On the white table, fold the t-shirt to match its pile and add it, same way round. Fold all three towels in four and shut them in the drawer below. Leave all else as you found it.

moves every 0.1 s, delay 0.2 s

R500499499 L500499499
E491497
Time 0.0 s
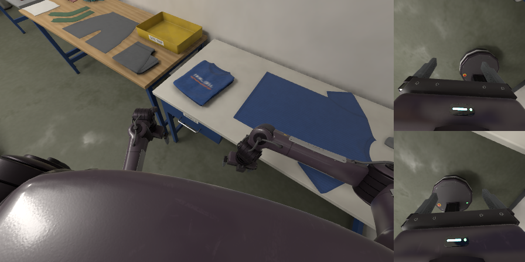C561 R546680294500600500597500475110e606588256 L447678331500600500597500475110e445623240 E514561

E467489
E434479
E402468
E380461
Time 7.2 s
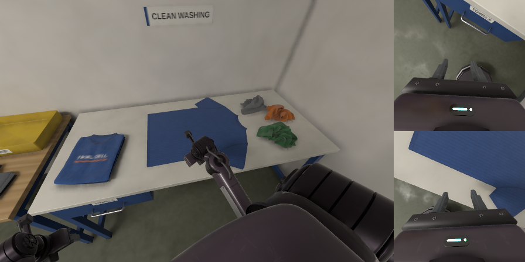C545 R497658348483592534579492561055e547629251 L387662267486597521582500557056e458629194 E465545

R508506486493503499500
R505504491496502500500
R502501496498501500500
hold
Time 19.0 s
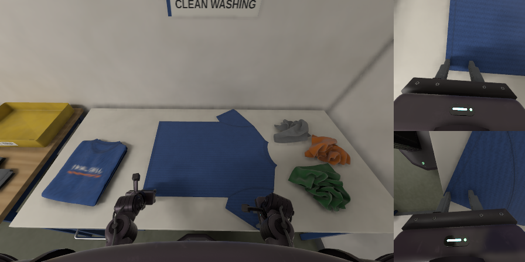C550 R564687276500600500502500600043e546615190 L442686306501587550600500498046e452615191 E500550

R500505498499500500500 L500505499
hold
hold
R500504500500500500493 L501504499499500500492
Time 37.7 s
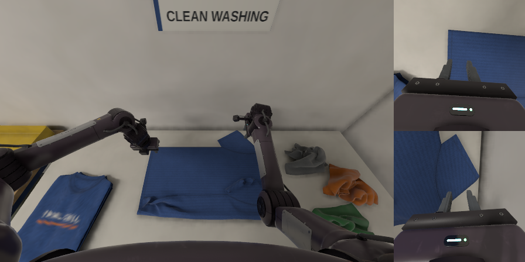C550 R567661373501597526502474597035e556615269 L444660346501597526600500498035e390576278 E500550

hold
hold
R500504499e500503503 L501504499e502506502
R500512499e500511503 L501512499e502514502
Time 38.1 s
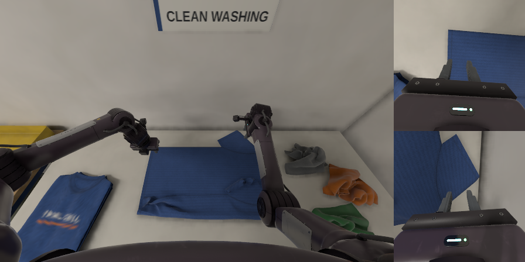C550 R567661373501597526502474597035e556616269 L444660346501597526600500498035e390576278 E500550

R501520499e500517503 L500520499e502520502
R501524499e500519503 L500524499e503523502
R500523499e500519503 L501523499e502523502
R500522499e500519503 L501521499e502522502
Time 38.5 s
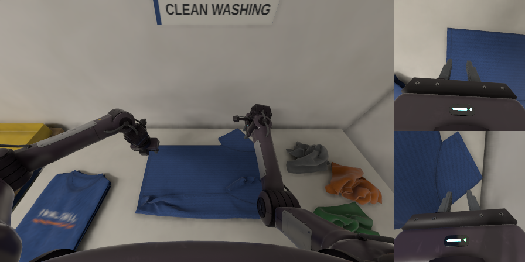C550 R567662373501597526502474597035e556616269 L444662346501597526600500498035e391576278 E500550

R500520499e500519503 L500519499e502521502
R501514499e500518503 L500514499e501519502
R501506499e500511503 L500506499e501512502
hold
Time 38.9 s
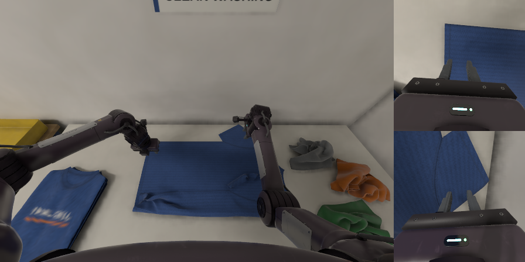C550 R567661373501597526502474597035e556615269 L444661346501597526600500498035e390575278 E500550

hold
hold
R500500498
R500500499500501500500 L501500499500501500503
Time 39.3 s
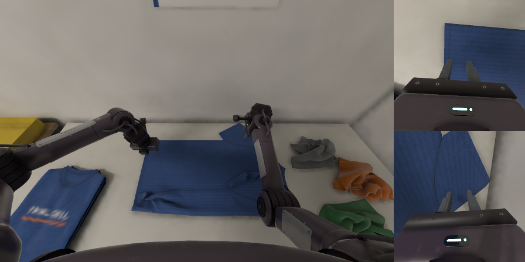C550 R567660374501597526502474597035e556615269 L444660346501597526600500498035e390576278 E500550

R499499501501507503500 L500499501499507501500
R499498503502513505500 L498499504498514502500
R498499504502516506500 L498498506498518502500
R498499505502518507500 L498499505498518503500
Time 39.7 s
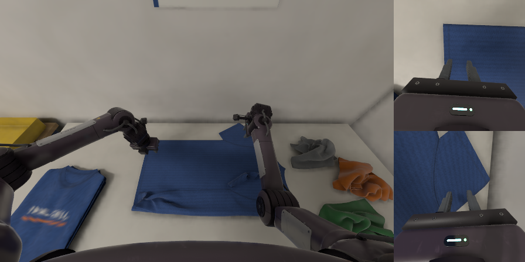C550 R566660374500596527513473596035e555615270 L444660347502597524599501487035e391575279 E500550

R498498504502518507500 L498498505498518503500
R498498504502517507500 L498498505498518502500
R498498505502517506500 L497498505497518502500
R498498505502517506500 L497498505497518503500
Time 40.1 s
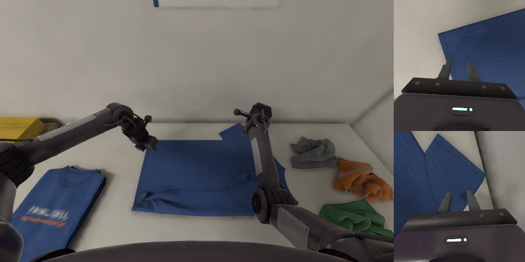C550 R565660377497595530541473587035e552614271 L442660350505598520591504460038e392574281 E500550

R498499504502517507500 L498498505498518503500
R499499504502517507500 L498499504498518503500
R498498504502517506500 L497498505498519502500
R498498504502517506500 L497498505498518502500
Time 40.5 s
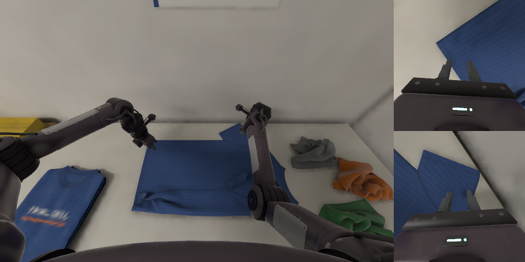C550 R564660379496594534565476573035e548613273 L441659352505599514576505436038e395572284 E500550

R499498505502517506500 L498498505498518503500e512493512
R499498504502517507500 L497498505498518503500e512492512
R499498504502517507500 L497498506498518503500
R498498504502517506500 L497498505498518503500
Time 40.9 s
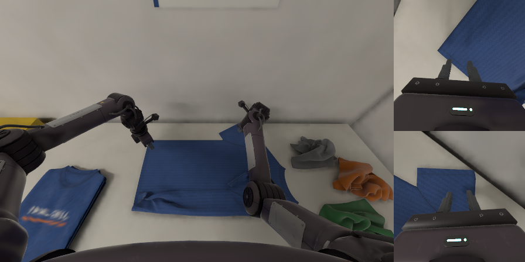C550 R564659382496593538583482552035e545611274 L440659355506599510555505417038e399569288 E500550

R498498505502517506500 L498498504498518502500
R499498504502517507500 L497498504498518502500
R499498504503517507500e489490508 L497498505498518503500
R499498504502517506500e492492507 L497498505497518503500
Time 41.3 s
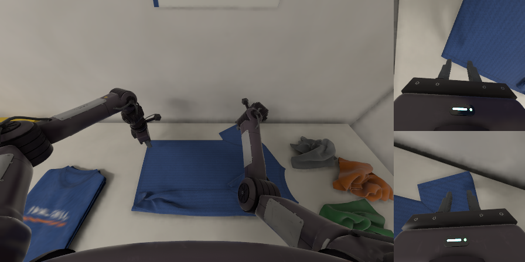C550 R563659384497591541595490528035e541609276 L438659358504600505529503405038e403567292 E500550

R498498504502517506500e499496504 L497498505497518503500
R499499505502516506500e502498503 L497498505498517503500
R500503507501511504500e504495507 L498503506499511502500
R501507510 L500508506499504501500
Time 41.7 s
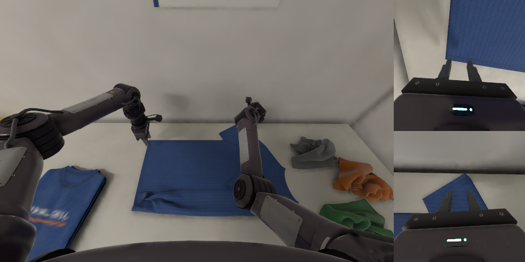C550 R562659387500589545600499502035e539607277 L437658361500600500502500400038e409565296 E500550

R501509513 L500511507499500500500
R501510513 L501512507498500500500
R500509512 L501512507
R500508511 L501510506499500500500
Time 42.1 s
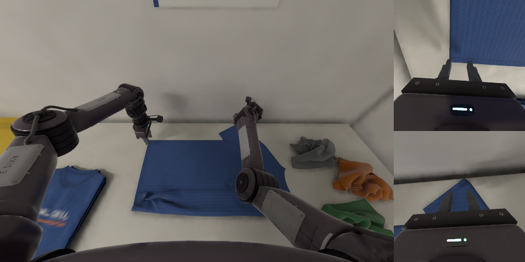C550 R562663393501590545600500499035e541603282 L437664365500600497498497400038e418568299 E500550

R501504506 L500506502
hold
R500499498
R499498498 L500498497
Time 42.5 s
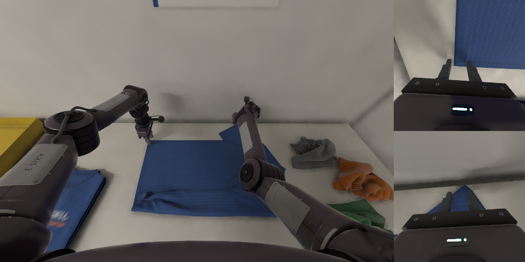C550 R562665396501589545600500499035e543600285 L436667367500600496499496400038e426570300 E500550

hold
hold
hold
hold
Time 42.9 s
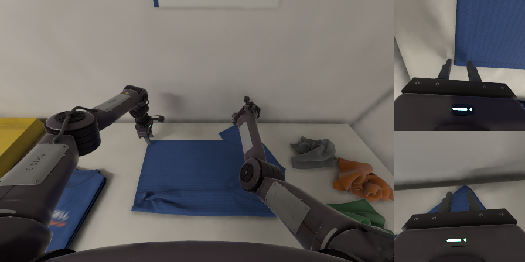C550 R562665396501589545600500499035e543600285 L436667367500600496499496400038e427570301 E500550

L500498495
L500498494
hold
hold
hold
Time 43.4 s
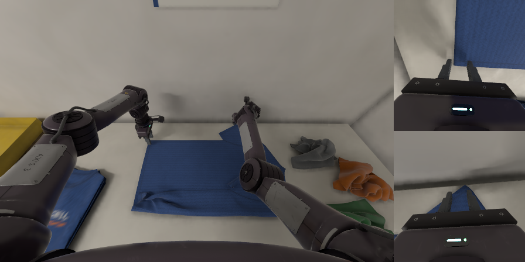C550 R562665396501589545600500499035e543600285 L436666366500600496499496400038e425570300 E500550

R501502498 L501501497
R501505498 L500504497
R502506498 L500506497
R502506498 L500506497
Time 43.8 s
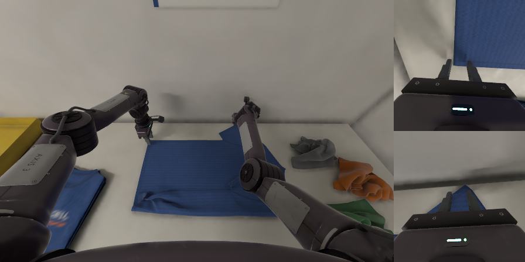C550 R562666396501589545600500499035e544600285 L437667367500600496499496400038e426570301 E500550

R501506498 L501505497
R501504498 L500504497
R501503497 L500502496
R501503497500500500492 L500501496500500500494
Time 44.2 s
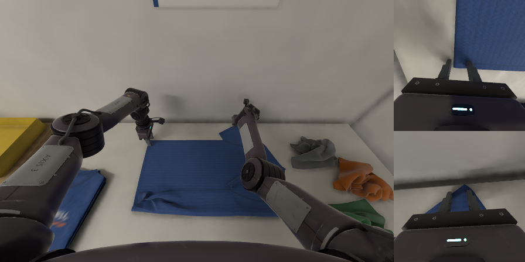C550 R562669396501589545600500499035e544600285 L436670367500600496499496400038e430572301 E500550

L500502495
R501503497500500500490 L500502494500500500489
L500501493
R500503497499500500490 L500501493501500500487
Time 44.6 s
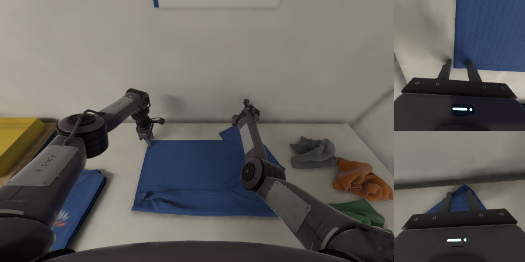C550 R562669396500589546600500499035e544601286 L436670367500600496499496400037e429572301 E500550

R500503498499500500492 L500502494
R500503498499500500490 L500502494500500500492
L500502493
R501503498500500500493 L501502494500500500494
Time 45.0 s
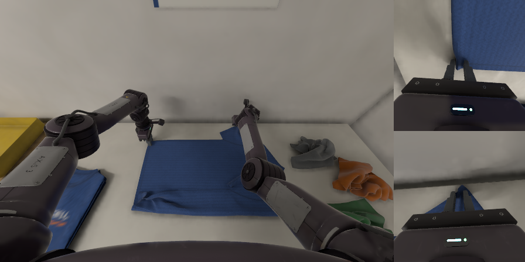C550 R562669397500589546600500499013e545600286 L436670365500600496499496400013e425572301 E500550

R501503497500500500493 L501502492500500500494
R500502497 L500501492
hold
hold
